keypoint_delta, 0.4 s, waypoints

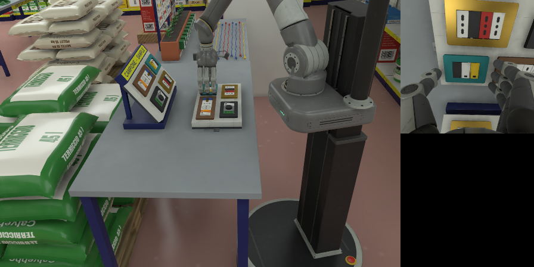R -7 701 1504, 0 100 0, -10 0 -99, 114, tips 0 -71 176, 30 66 179, 0 66 178, -30 65 178. Base. Camera 773, -4 55 84, 100 7 0

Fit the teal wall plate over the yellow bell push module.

R506419523500500496500501505t500503500i500500499m500500500r500501501 B500500500
